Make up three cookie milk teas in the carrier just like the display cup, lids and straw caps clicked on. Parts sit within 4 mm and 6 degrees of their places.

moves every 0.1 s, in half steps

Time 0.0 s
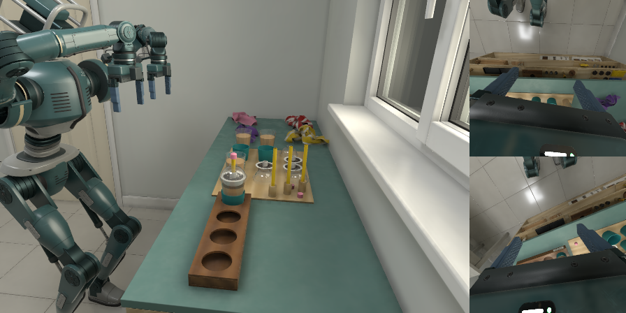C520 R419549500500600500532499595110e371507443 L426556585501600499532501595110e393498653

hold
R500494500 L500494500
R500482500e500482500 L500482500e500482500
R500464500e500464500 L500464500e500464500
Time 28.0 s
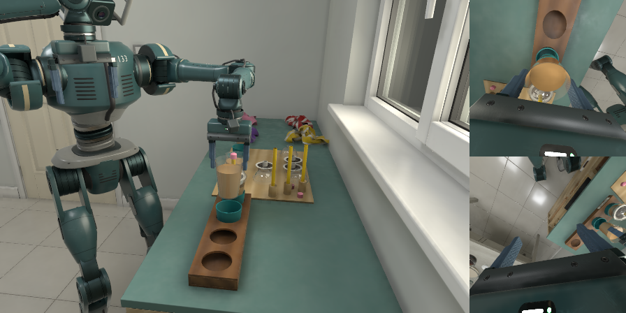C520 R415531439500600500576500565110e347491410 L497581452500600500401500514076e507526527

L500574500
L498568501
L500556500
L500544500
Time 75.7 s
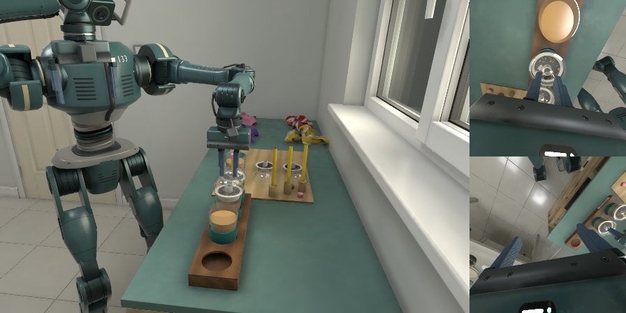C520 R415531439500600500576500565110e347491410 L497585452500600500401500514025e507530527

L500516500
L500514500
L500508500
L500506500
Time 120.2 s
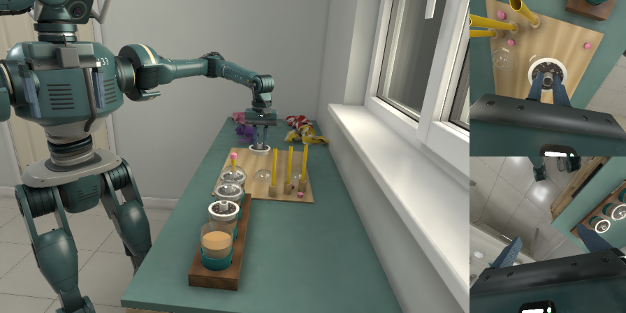C520 R418531409500600500570500571110e353490373 L524586520500600500401500513020e479524581

L473448409
L473446409
L473448409
Re500500500 L474448406e548500436
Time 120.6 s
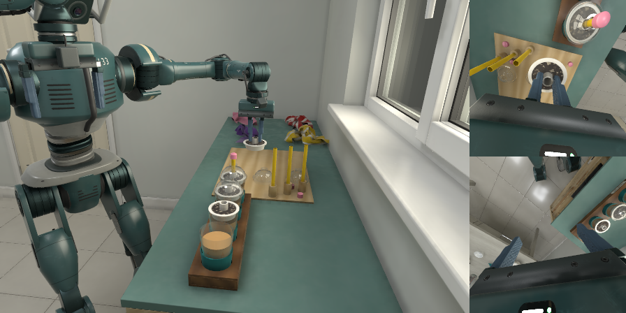C520 R418531409500600500570500571110e353490373 L518575499500600500401500513020e489526571

L474450406e547494427
L473458404e546496421
L469474402e542498414
L470486396e538496407
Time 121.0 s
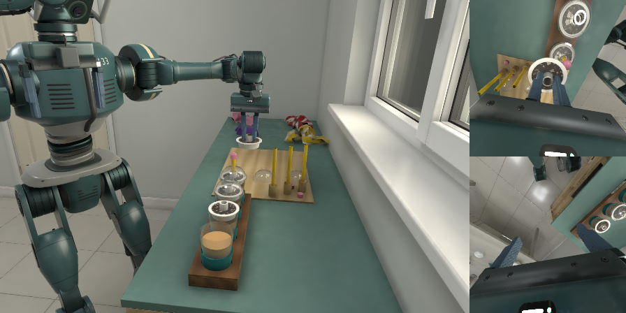C520 R418531409500600500570500571110e353490373 L512566477500600500401500513020e499525553

L470496396e531498404
L469502395e523498402
Re502508499 L469502395e516496402
L468504396499502498500
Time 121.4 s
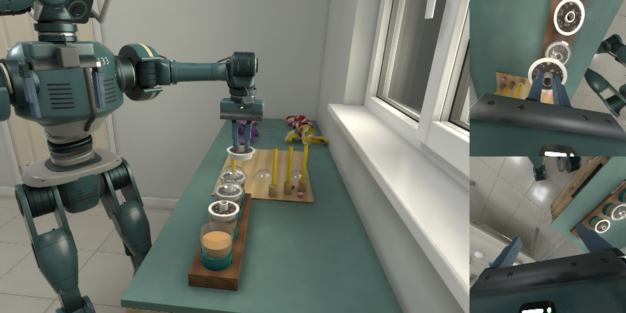C520 R418531409500600500570500571110e353490373 L505567454500600500401500513020e504524531

L468504396
L469502395
L469504395
L471504398
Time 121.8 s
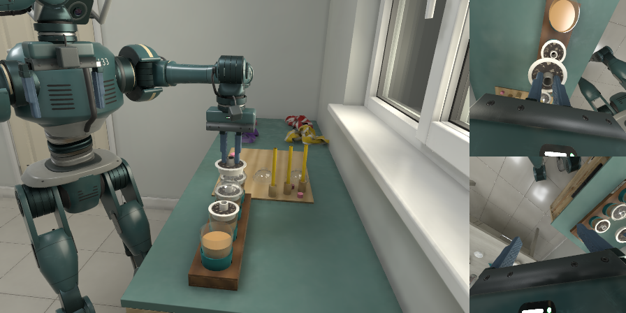C520 R418531409500600500570500571110e354491373 L498567431500600501401500514020e503524508

L473502404
L478502420
L482502436
L488502456
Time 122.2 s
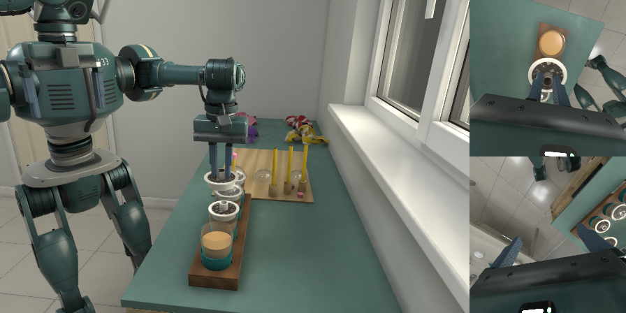C520 R418531409500600500570500571110e354491373 L493568414500600501401500514020e496523490

L492500475
L497500488
L500500496
hold
hold
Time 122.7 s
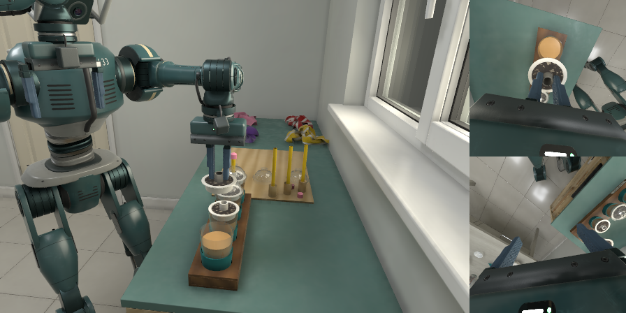C520 R418531409500600500570500571110e354491373 L492568412500600500401500514020e495523486

L500510496
L499522487
L497542476
L495556468
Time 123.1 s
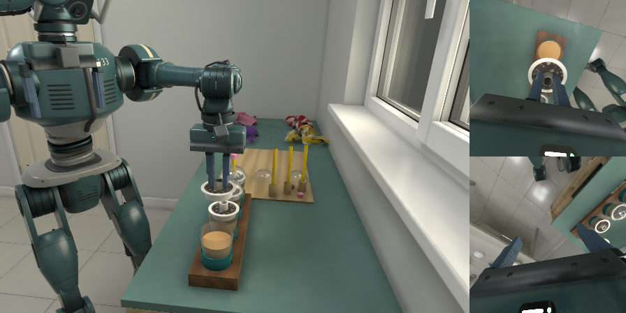C520 R418531409500600500570500571110e354491373 L492573409500600500401500513020e493525484

L496562470
L497564476
L499560487
L500552496
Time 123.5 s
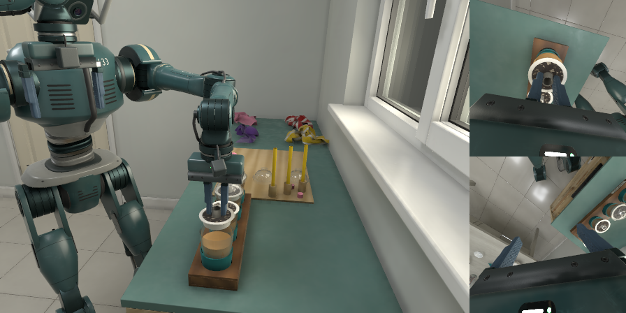C520 R418531409500600500570500571110e354491373 L491587404500600500401500513020e490532479

L500542500
L500534500
L498524501
L498514501
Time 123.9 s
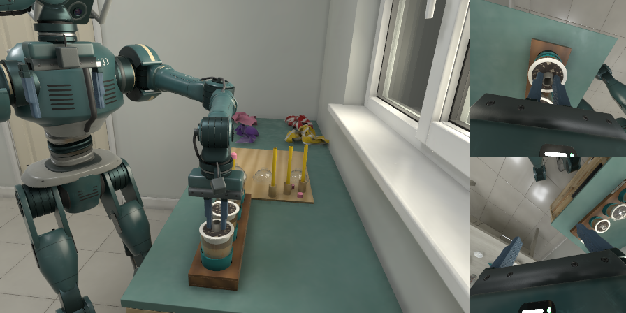C520 R418531409500600500570500571110e354491373 L491595404500600500401500514020e489536479

L500506500
hold
hold
L500502500500500500516
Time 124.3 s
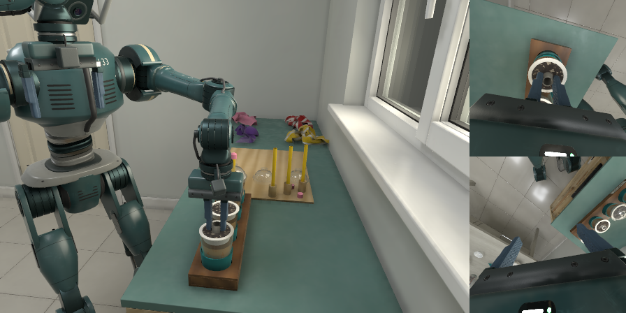C520 R418531409500600500570500571110e354491373 L491595404500600500401500514021e489536479

hold
hold
hold
hold
hold
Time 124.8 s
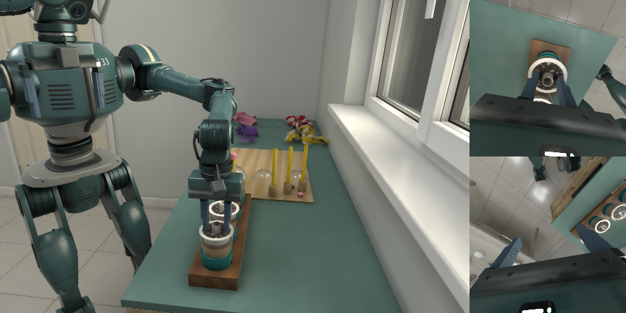C520 R418531409500600500570500571110e354491373 L491596404500600500401500514036e489536479

L502486499
L502472503500498500500
L511456519
L524450539500496500500
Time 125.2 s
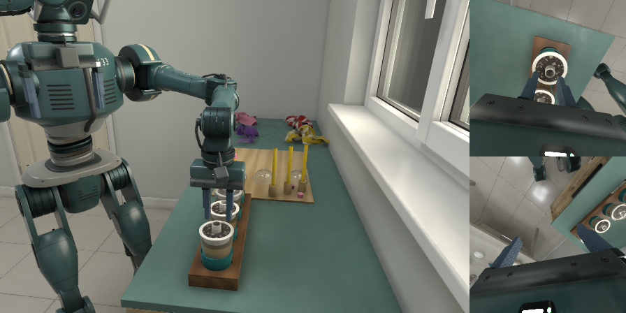C520 R418531409500600500570500571110e354491373 L493588407500600500401500512036e491533481

L539464565500492500500
L548480583500490500510
L552488590501488502500
L552490590501488502500
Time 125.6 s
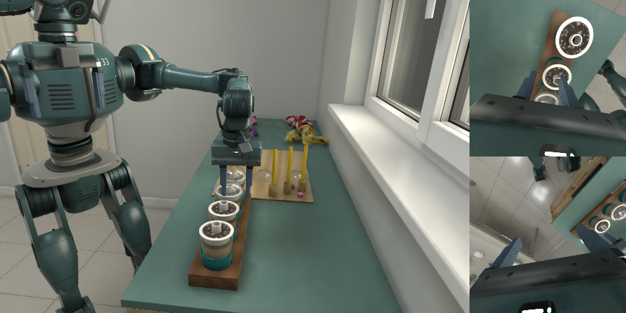C520 R418531409500600500570500571110e354491373 L503583425500600500400500504046e500531498

L553490592500488500500
L553490592502488499500
L552490590503490501500
L553490587501490502500
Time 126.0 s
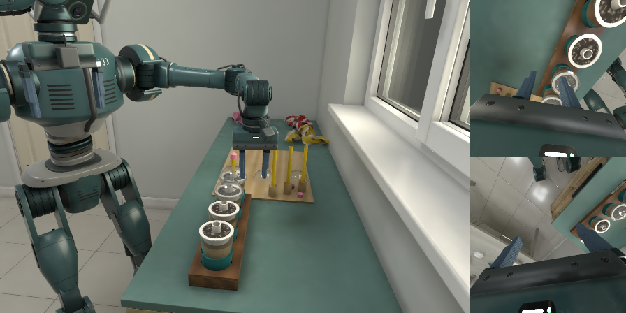C520 R418531409500600500570500571110e354491373 L515581445500600500400500496046e504530517

L554490589500488500500
L553488592500488500500
L553488592501490502500
L552490590501490502500
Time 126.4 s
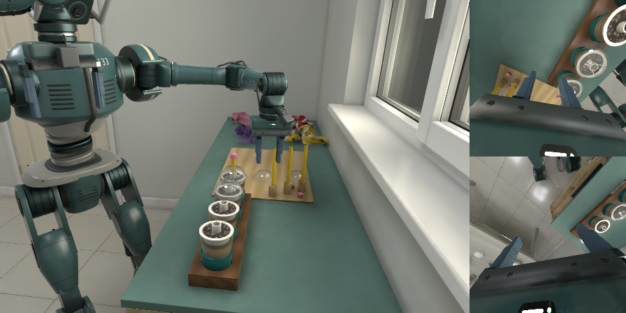C520 R418531409500600500570500571110e354491373 L527579465500600500401500487046e503529535

L552490590502488499500
L553490592502488499500e487486559
L554490589500490500500
L555490591500488500500
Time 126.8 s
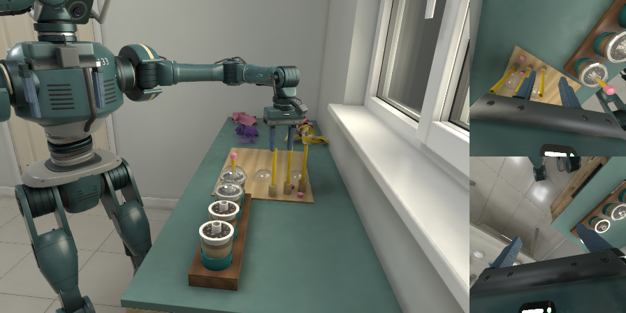C520 R418531409500600500570500571110e354491373 L539576485500600500402500479046e500527548

L553494592500488500500
L555498591500490500500
L554504589500490500500
L550516587502488499500
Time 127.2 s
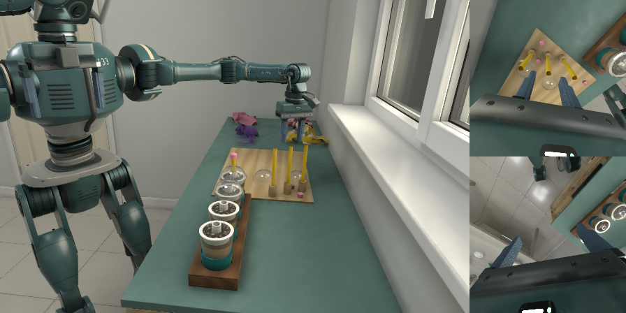C520 R418531409500600500570500571110e354491373 L551577505500600500404500470046e497526557

L545542578502490499500
L540564567500492500500
L534574557500492500500
L531574551502494499500
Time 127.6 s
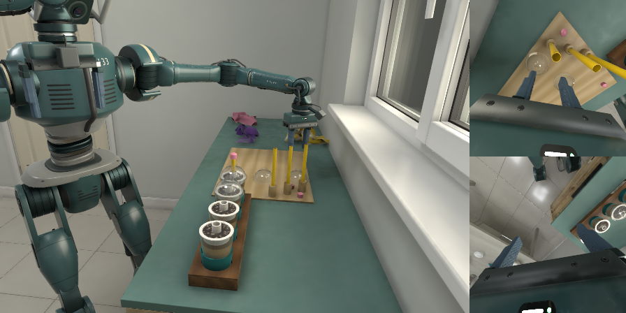C520 R418531409500600500570500571110e354491373 L559591520499600500407499464046e495529560

L525562541501496497500
L520548533499496498500
L512534523500496500500
L508520514
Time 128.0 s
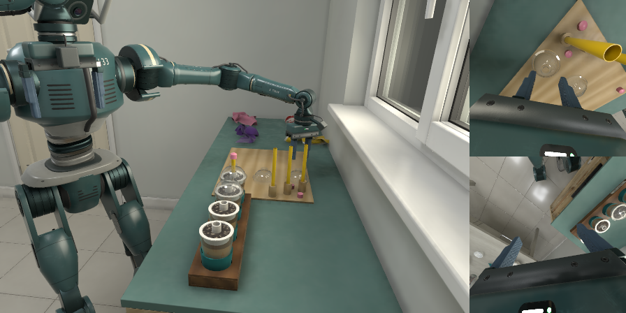C520 R418531409500600500570500571110e354491373 L563601526499600500408500462046e496532558

L504510507
hold
hold
hold
L500510500
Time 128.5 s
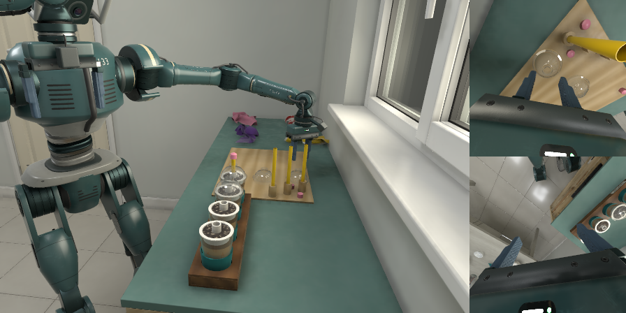C520 R418531409500600500570500571110e354491373 L563601527500600500408500462046e496532558

L501522502
L499534503
L499542503
L499540503
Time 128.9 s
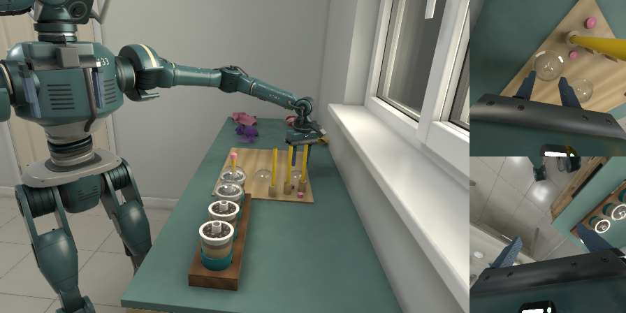C520 R418531409500600500570500571110e354491373 L563608527500600500408500462046e496534557

L500534500
L500524500
L500516500
hold
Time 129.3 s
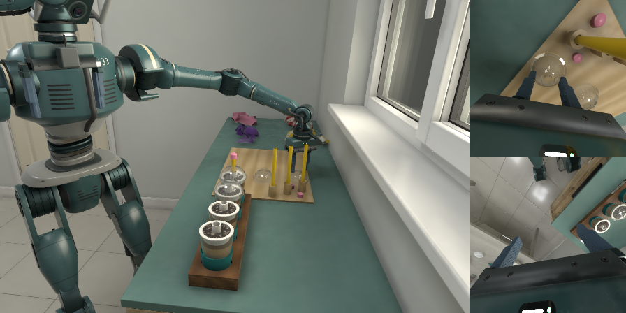C520 R418531409500600500570500571110e354491373 L563614527500600500408500462046e497537555

L500502500
L500500500500500500460
L500500500500500500460
L500500500500500500460
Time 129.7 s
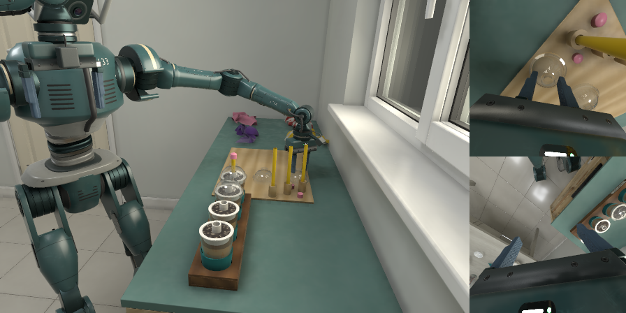C520 R418531409500600500570500571110e354491373 L563614527500600500408500462035e497537555

L500500500500500500465
hold
hold
hold
hold
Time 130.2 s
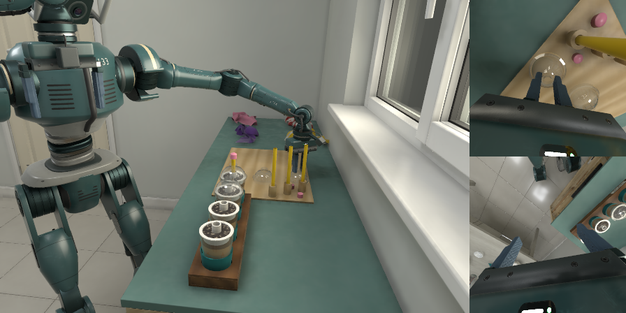C520 R418531409500600500570500571110e354491373 L563614527500600500408500462024e497537555

L500486500
L500468500
L498446497
L495424491
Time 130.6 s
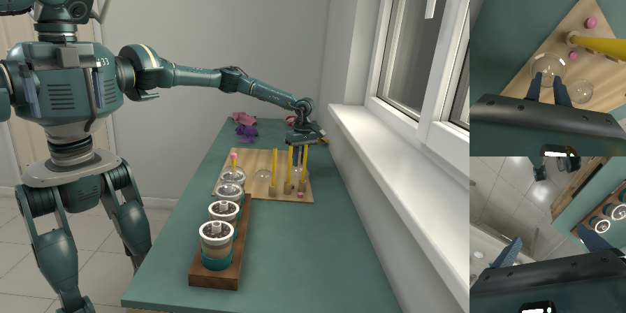C520 R418531409500600500570500571110e354491373 L563605527500600500408500462024e496534557

L490406487500502500500
L488400484
L487398482500502500500e497472511
L486398480501504502500e502472503
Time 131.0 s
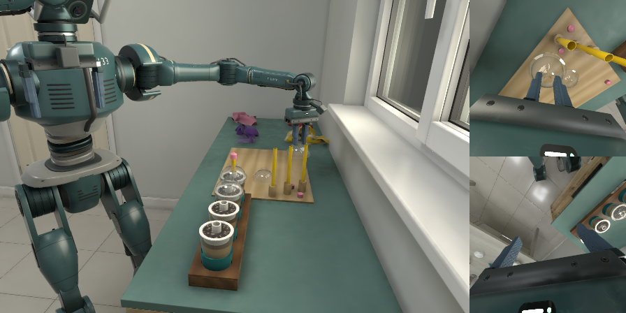C520 R418531409500600500570500571110e354490373 L560583523501600500407501463024e495528561

L483398475501504502500
L478408467500506500500
L465440446500508500500
L450472425501510502500
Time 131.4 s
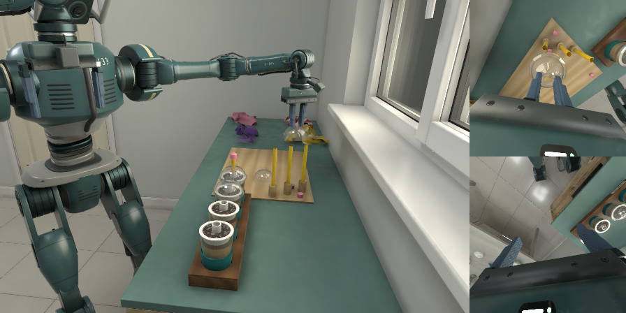C520 R418531409500600500570500571110e354491373 L553566514501600500405501468024e495524560

L440490412501514502500
L439498411498514501500
L440502412498512501500
L440502412498514501500
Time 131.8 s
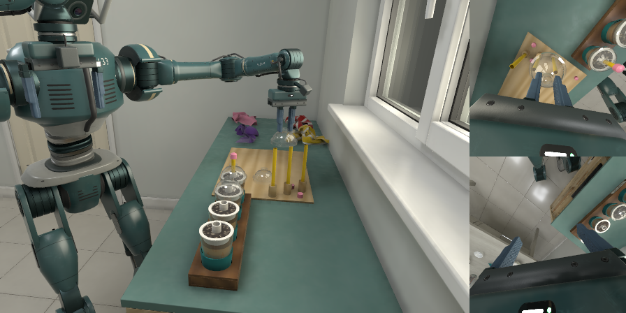C520 R418531409500600500570500571110e354491373 L540566494500600500402500478024e497525556

Re500500500 L440502412500514500500e516494460
L440502412500514500500
L440504412498512501500
L440510412498512501500
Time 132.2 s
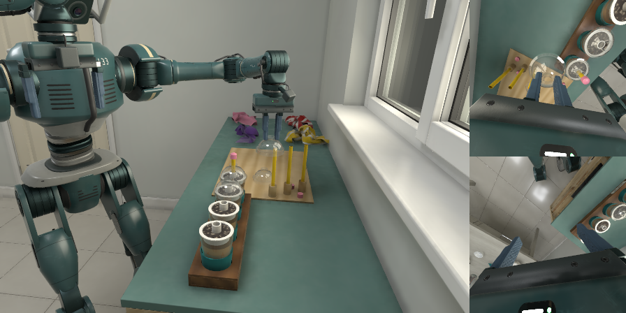C520 R418531409500600500570500571110e354491373 L527567475500600500401500488024e501524546

L442512411500514500500
L442512411500514500500
L440512412498514501500
L440510412498512501500
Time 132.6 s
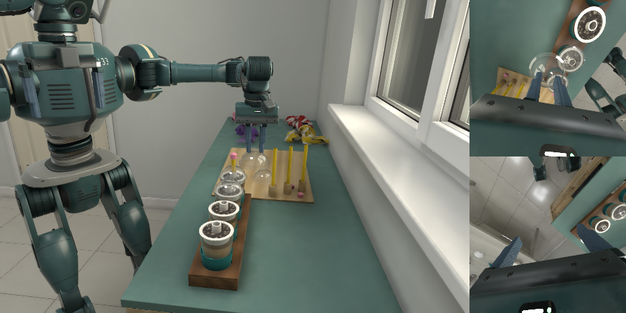C520 R418531409500600500570500571110e354490373 L513569455500600500400500499024e504526531

L441510414500512500500e504498421
L442512416500514500500e498496419
L445516416500512500500
L450522425500510500500
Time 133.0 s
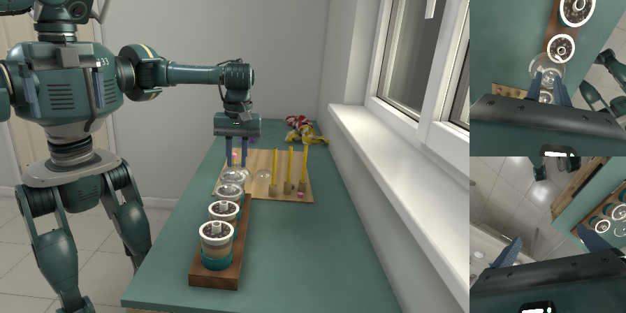C520 R418531409500600500570500571110e354491373 L501572436500600501400500508024e504526513

L459530440498510501500
L473534458497506499500
L483528475499504498500
L490520487500502500500
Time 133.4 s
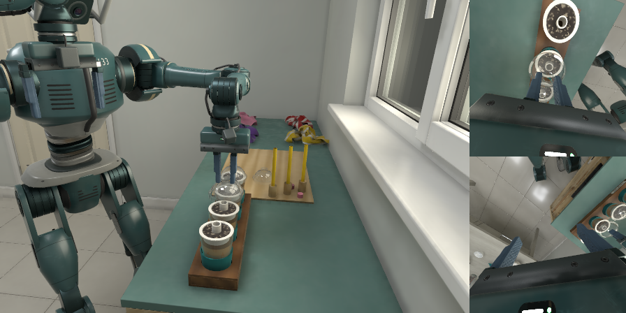C520 R418531409500600500570500571110e354491373 L495579428501600500401501512024e501528503

L496510493
hold
hold
hold
L498510501
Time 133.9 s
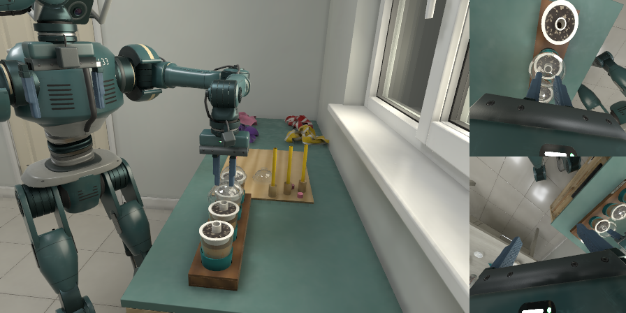C520 R418531409500600500570500571110e354491373 L495580427500600500401500512024e501529502

L497520502
L497524502
L498524501
L498522501
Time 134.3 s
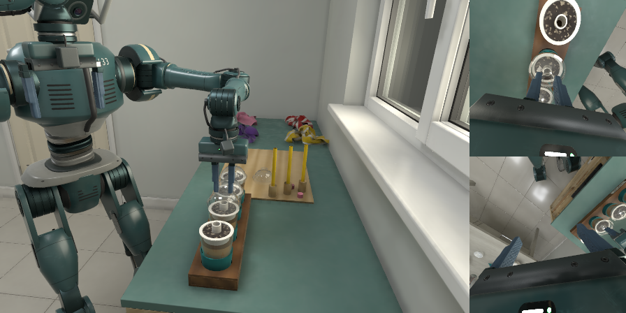C520 R418531409500600500570500571110e354491373 L494585428500600500401500512024e501531503

L500518500
L500514500
L500514500
L500510500
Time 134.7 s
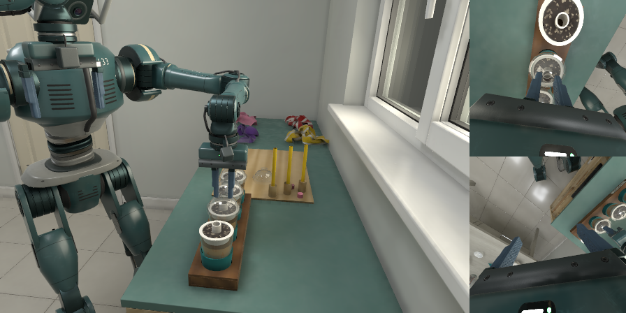C520 R418531409500600500570500571110e354491373 L494588428500600500401500513024e501533503

L500506500
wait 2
L499514503
L499522503
L499530503
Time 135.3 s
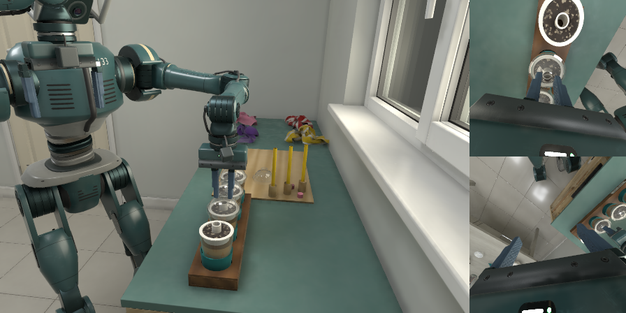C520 R418531409501600500570500571110e354490373 L494588428501600499401501513024e501533503

L500536504
L500540504
L500540504
L500542504
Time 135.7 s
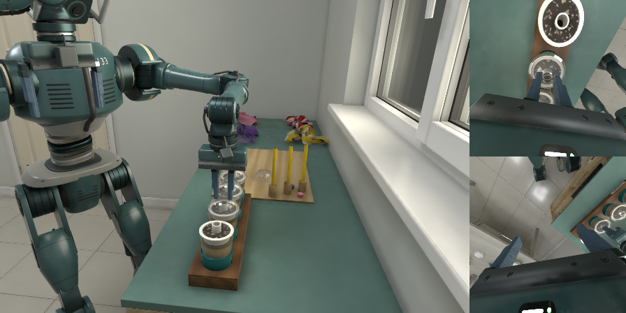C520 R418531409501600500570500571110e354491373 L494589427501600499401501513023e501534503

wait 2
L500522504
L499506503
L499500503
L499498503503500501518
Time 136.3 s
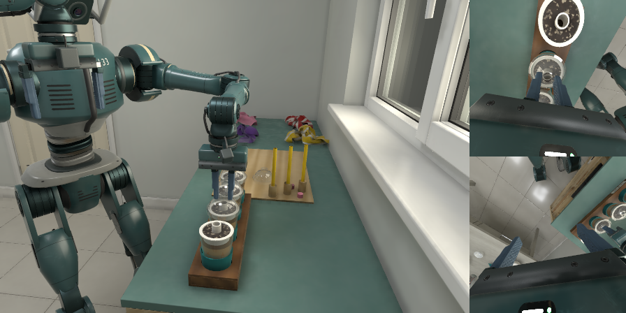C520 R418531409500600500570500571110e354491373 L494589427500600499401500513023e501534503

hold
L500498500500500500500
hold
hold
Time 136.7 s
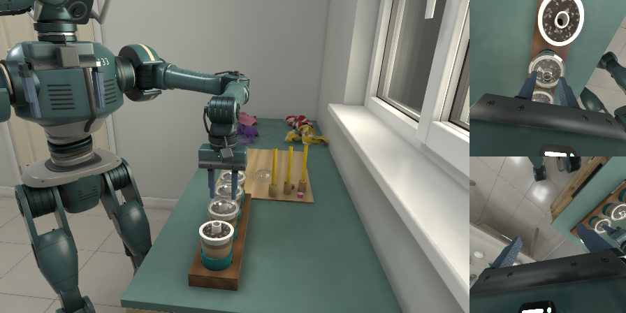C520 R418531409500600500570500571110e354491373 L494589428500600500401500513041e501533503

hold
L500486500
L502472503
L508458521
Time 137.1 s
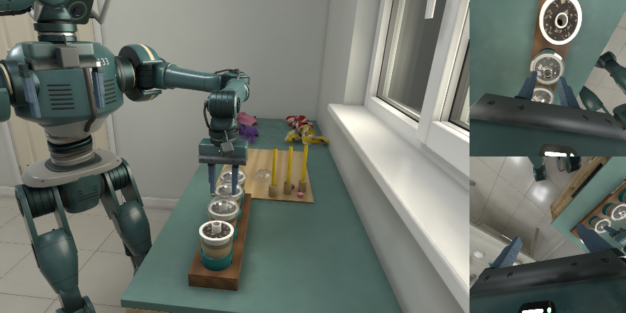C520 R418531409500600500570500571110e354491373 L494584429500600500401500513041e501532503

L516454542500500500504
L527460568
L531474586
L533482594
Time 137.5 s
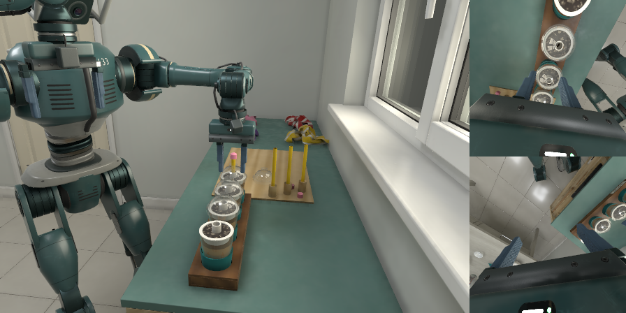C520 R418531409500600500570500571110e354491373 L500577444501600499401501513045e504529517

L534484596
L534482596501500502500
L535484593
L536490595
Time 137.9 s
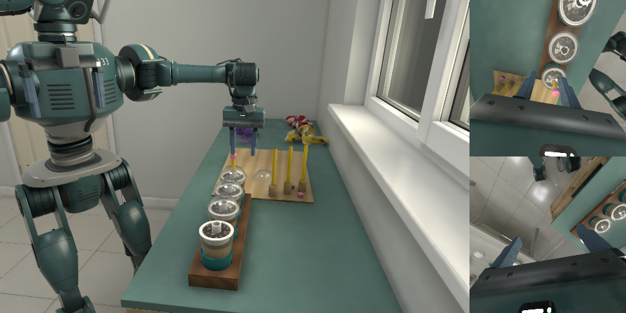C520 R418531409500600500570500571110e354491373 L508573466500600499401500513045e503527538

L533496594
L533508594
L533520594
L533536590
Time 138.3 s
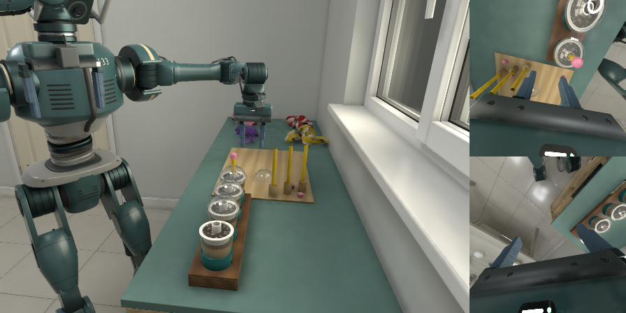C520 R418531409500600500570500571110e354491373 L516576487500600499401500513045e497527557

L532546584
L530552585
L530552585
L530550585
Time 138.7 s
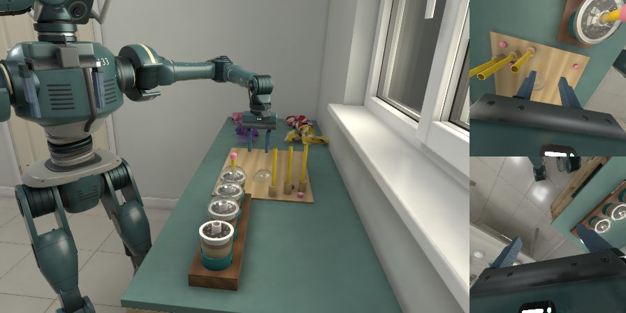C520 R418531409500600500570500571110e354491373 L523587505500600500401500513045e488527571

L531550582
L529548579
L525544573
L523536561
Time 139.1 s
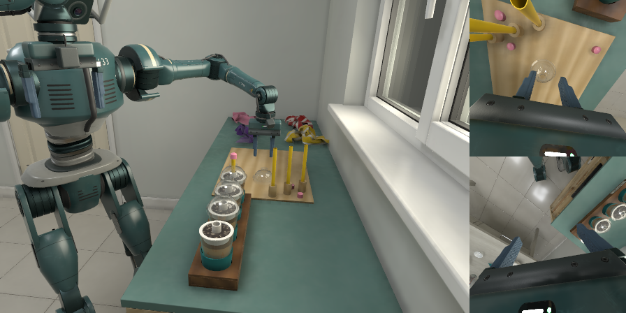C520 R418531409500600500570500571110e354491373 L529597522500600500401500513045e482525578

L517528548
L512520532
L508512521
L503506510
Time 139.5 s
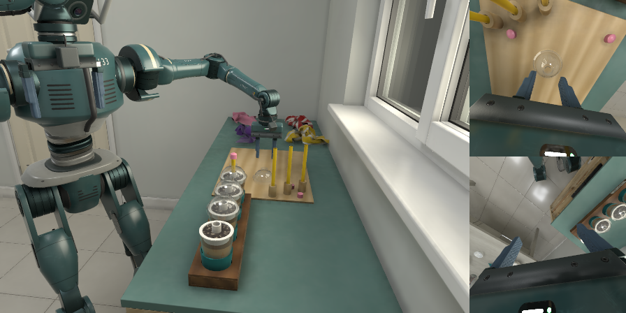C520 R418531409500600500570500571110e354491373 L531601529500600500401500513045e480524580

hold
L500500500
hold
L500502500
L500510500
L500520500
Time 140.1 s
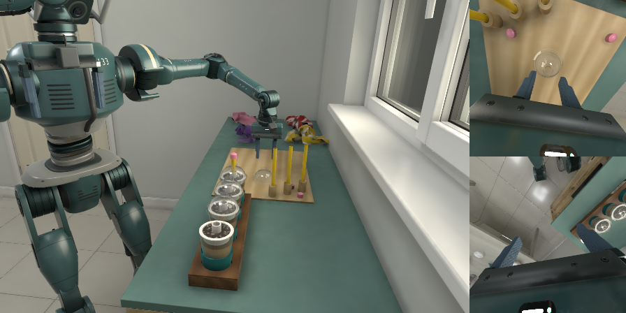C520 R418531409500600500570500571110e354491373 L531602529500600500401500513045e480524580

L501534502
L501542502
L500540500
L499536498
